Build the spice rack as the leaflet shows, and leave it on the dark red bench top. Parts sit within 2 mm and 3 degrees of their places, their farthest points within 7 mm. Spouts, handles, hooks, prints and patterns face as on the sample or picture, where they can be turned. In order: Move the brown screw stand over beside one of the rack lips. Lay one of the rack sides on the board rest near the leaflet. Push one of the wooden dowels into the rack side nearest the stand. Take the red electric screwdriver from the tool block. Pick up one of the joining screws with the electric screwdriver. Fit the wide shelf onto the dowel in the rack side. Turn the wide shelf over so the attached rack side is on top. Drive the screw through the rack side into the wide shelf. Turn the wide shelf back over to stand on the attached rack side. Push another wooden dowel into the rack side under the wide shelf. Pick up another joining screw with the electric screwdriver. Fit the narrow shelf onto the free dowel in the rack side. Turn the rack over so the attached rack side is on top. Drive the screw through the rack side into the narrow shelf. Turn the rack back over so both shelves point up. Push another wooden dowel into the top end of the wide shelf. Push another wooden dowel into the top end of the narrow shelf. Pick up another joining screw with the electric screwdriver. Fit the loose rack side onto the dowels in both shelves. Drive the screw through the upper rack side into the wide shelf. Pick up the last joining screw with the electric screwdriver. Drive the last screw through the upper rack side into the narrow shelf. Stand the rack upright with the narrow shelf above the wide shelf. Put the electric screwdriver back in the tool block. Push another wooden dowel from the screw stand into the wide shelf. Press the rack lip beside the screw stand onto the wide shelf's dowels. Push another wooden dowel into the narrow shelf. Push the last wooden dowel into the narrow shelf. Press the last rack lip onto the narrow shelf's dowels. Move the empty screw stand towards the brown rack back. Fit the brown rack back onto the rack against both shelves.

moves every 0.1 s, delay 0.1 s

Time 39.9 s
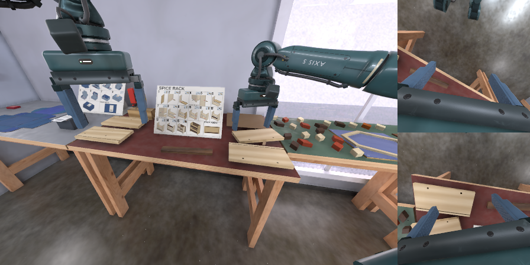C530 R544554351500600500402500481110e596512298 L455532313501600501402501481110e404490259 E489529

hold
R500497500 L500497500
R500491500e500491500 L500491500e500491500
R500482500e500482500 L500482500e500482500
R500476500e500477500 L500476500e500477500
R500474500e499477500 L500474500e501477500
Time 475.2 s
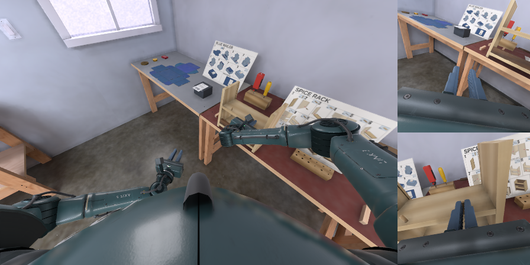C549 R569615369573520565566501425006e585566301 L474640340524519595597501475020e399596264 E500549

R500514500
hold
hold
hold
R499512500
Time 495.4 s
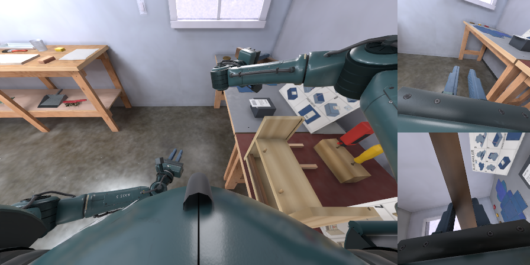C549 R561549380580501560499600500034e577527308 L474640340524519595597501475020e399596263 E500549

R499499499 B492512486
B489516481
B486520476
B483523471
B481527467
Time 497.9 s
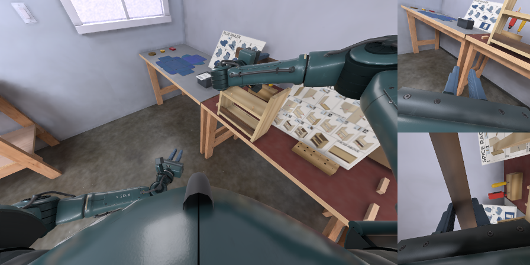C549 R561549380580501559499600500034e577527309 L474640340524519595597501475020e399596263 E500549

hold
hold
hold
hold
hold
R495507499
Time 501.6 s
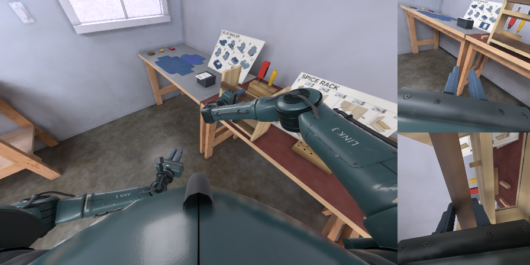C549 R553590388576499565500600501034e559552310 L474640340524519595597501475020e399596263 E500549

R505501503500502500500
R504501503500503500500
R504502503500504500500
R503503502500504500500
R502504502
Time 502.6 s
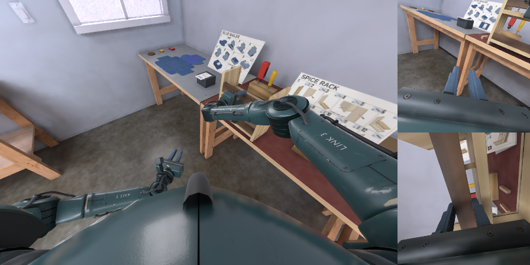C549 R555593390581500559500600501034e555556309 L474640340524519595597501475020e399596263 E500549

hold
hold
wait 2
R500501500
hold
R500500500500500500510
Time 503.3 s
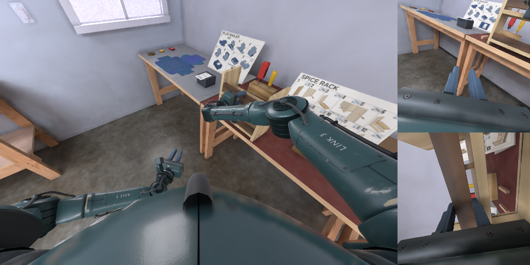C549 R556594390581500559499600500034e555556309 L474640340524519595597501475020e399596263 E500549

R500500500500500500506
R499499500
R496501497
R493499494
R489494492
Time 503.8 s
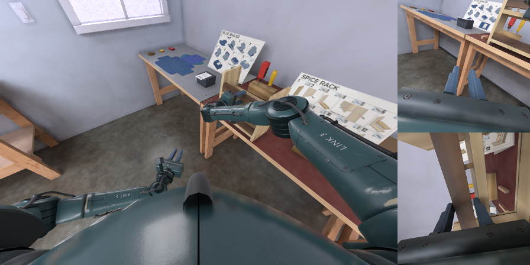C549 R554594389581500559499600500040e555556309 L474640340524519595597501475020e399596263 E500549

R488488491
R490478493
R496466498501500499500
R505472504e508480503
R512483510e506486502
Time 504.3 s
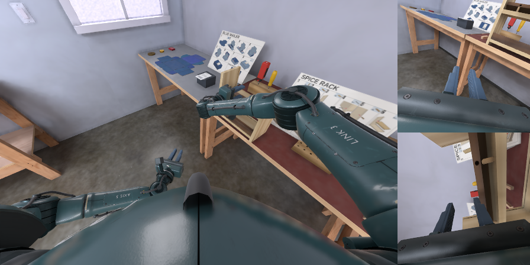C549 R550583387580500559500600501040e557550311 L474640340524519595597501475020e399596263 E500549

R514494512
R512503511
R508508507
R503510503
R501511500
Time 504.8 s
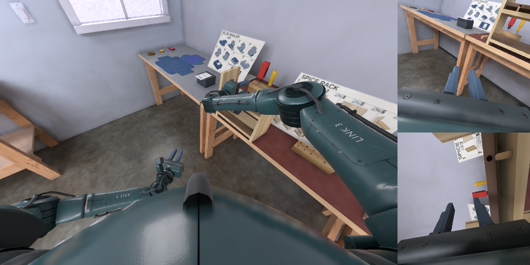C549 R556583392581500559500600500040e558549311 L474640340524519595597501475020e399596263 E500549

R500511500
R500512500
R499512500
R499510500
R500512500
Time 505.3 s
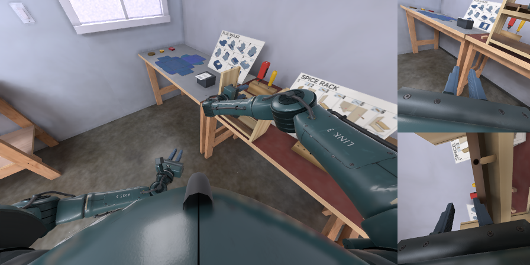C549 R556587392581498559501600502040e556553310 L474640340524519595597501475020e399596264 E500549

R500512500
R500512501
hold
hold
hold
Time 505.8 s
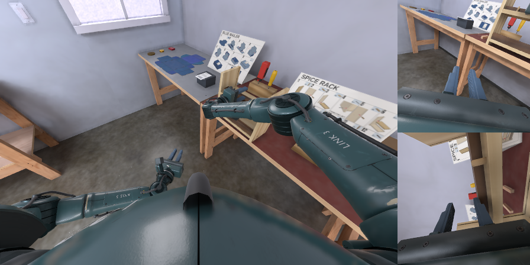C549 R556590392581499559501600501040e555554310 L474640340524519595597501475020e399596263 E500549

hold
R499503500
R499505500
R499508500
R499512500
R499515500
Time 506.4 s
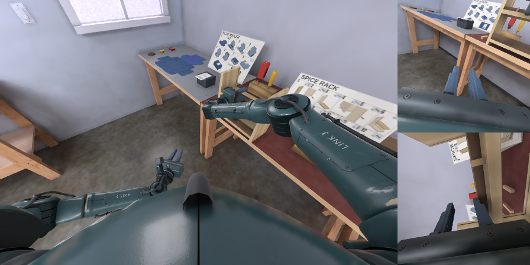C549 R556590392581498559501600502039e555555310 L474640340524519595597501475020e399596264 E500549

R499518500
R499521500
R500523501
R500523501
R500523501
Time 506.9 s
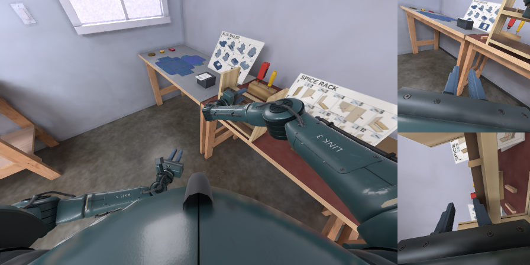C549 R556591393581494559503600505038e553558310 L475639341524518595597501475020e399596264 E500549

hold
hold
R500519501496500504500
R500514501497500503500
R499506501498500502500
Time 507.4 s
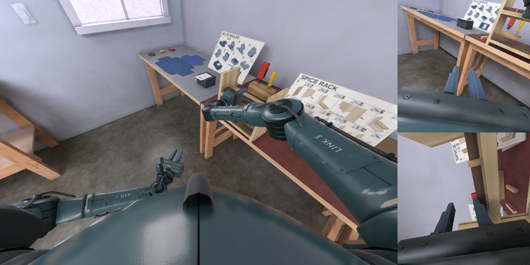C549 R556591392581494558504600506038e553558310 L475640341524518595597501475020e399596264 E500549

R499497500499500501500
R500487500
R501478500499500502510e511477504
R504477499497499506500
R507484498493499510500
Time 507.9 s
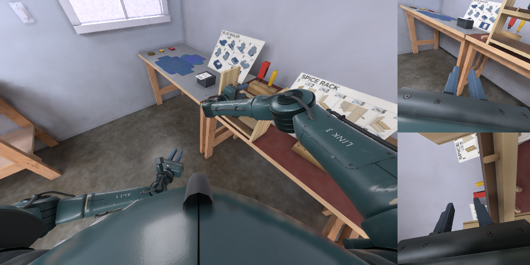C549 R556584391581496559502600504045e556552310 L474640340524519595597501475020e399596263 E500549

R512493497489499516500
R514500496487498521500
R514504495486498523500
R513505495486498523500
R513504495486498523500
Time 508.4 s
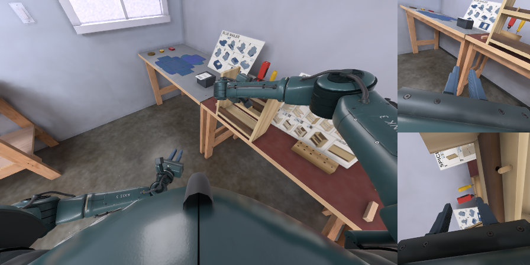C549 R562582389573536558469593482050e574541310 L474640340524519595597501475020e399596263 E500549

R513504495485498523500e532489489 Le500500501
R512503494485497523500
R511503494486497523500
R511503493485498524500
R511502493485498524500
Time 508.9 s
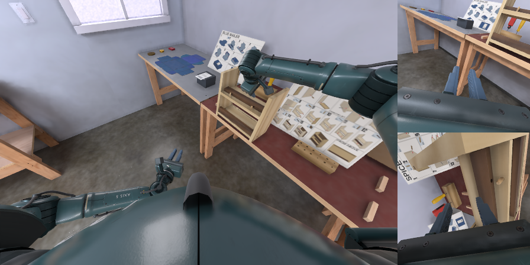C549 R569584386542580544433559456050e593536302 L474640340524519595597501475020e399596263 E500549

R510501493486497523500
R510501493486497523500
R510501493486498523500
R509500493486498521500
R507500494489498517500
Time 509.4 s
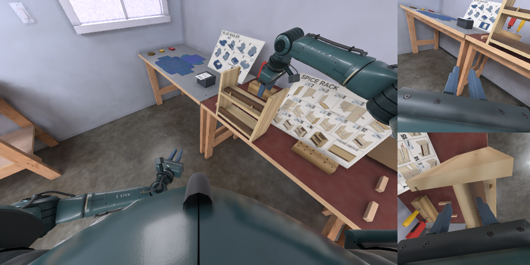C549 R575584382501598521419513442050e598538299 L474640340524519595597501475020e398596263 E500549

R504499496493499511500
R502499498496499505500
hold
R500500500500500500500
hold
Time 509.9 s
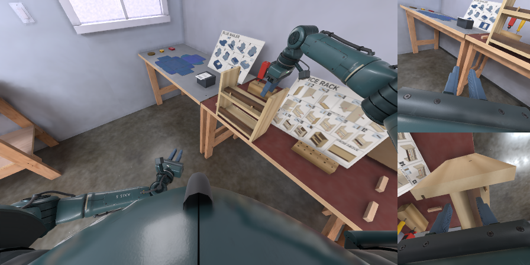C549 R576583381490599514420501440050e597538300 L474640340524519595597501475020e399596263 E500549

hold
B503505500
B508513500
B513521500
B517526500
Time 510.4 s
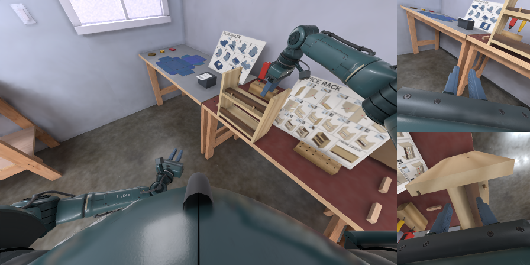C549 R576583381490598514420501441050e598538299 L474640340524519595597501475020e399596263 E500549

B518529500
B518528499
B515524499
B510516500
B504508500
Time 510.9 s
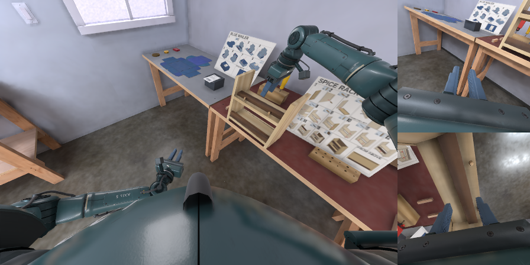C549 R576583381491599514420501441050e598538299 L475640340524519595597501475020e399596263 E500549

hold
hold
hold
hold
hold
hold
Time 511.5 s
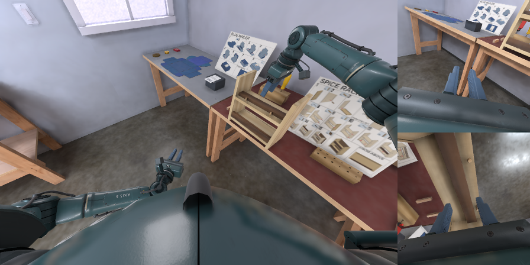C549 R576583381491599514420501441050e597538300 L474640340524519595597501475020e399596263 E500549

R500503500
R500506501
R500510501
R500513502
R500515502
R500515502
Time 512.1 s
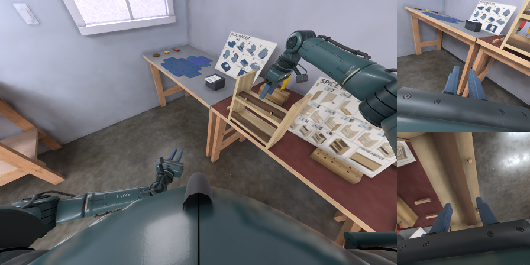C549 R576587381491599514420501441050e597540300 L474640340524519595597501475020e399596263 E500549

R500512501499500500500
R500508501
R500504501
hold
R500500500
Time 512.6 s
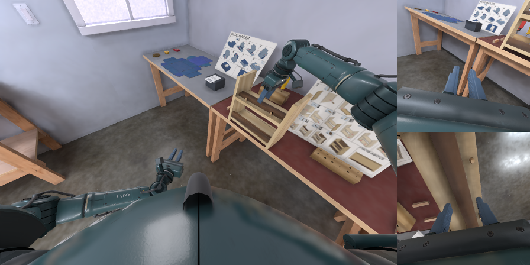C549 R576593382490599513419500441050e596543301 L474640340524519595597501475020e399596263 E500549

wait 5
R501500500
hold
hold
hold
R500502500
R500505500
R499508500
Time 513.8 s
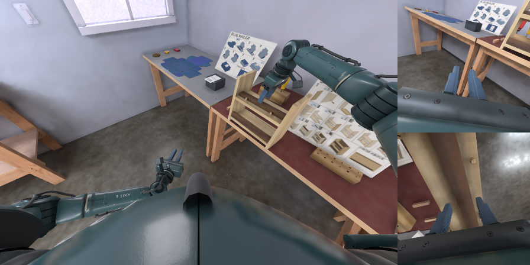C549 R576593382490599513419500441050e596543301 L474640340524519595597501475020e399596263 E500549

R499511500500500501497
R499512500
R500511500
R500508500
R500505500
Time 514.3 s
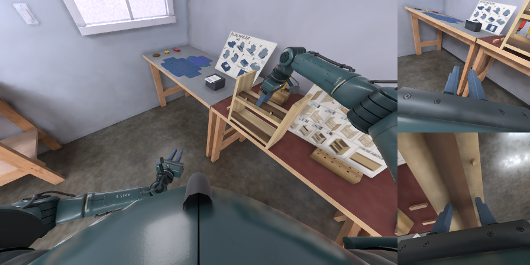C549 R576598382490599513419500441047e595546301 L474640340524519595597501475020e399596263 E500549

R500502500
hold
R500500500500500500460
R500500500500500500460
R500500500500500500460
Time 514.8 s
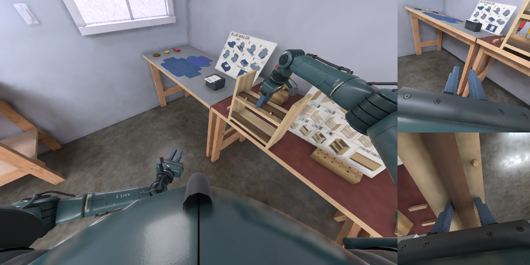C549 R576600382490599513419500441038e595546301 L474640340524519595597501475020e399596263 E500549

R500500500500500500465
hold
hold
R500497500
R500494500
R500489500501500499500
